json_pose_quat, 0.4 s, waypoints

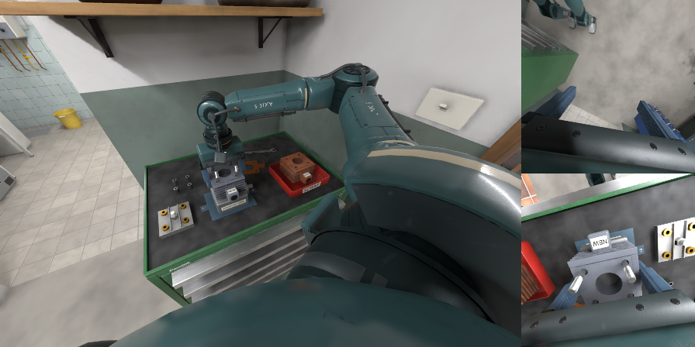R 427 -260 106, -1 0 -100, 34 94 0, 92. L 352 415 274, 0 0 -100, 0 100 0, 110. Base. Head -46 42. Camera 89 -61 464, 52 -53 -67, -72 -70 0
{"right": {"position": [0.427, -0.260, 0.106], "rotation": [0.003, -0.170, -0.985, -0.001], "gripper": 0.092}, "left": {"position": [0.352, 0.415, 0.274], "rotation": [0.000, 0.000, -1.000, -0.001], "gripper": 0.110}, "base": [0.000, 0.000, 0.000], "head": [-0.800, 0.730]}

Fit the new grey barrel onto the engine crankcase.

{"right": {"position": [0.426, -0.259, 0.110], "rotation": [-0.002, -0.173, -0.985, -0.001], "gripper": 0.082}, "left": {"position": [0.351, 0.416, 0.275], "rotation": [0.000, 0.000, -1.000, 0.000]}, "base": [-0.001, 0.000, 0.000], "head": [-0.798, 0.730]}
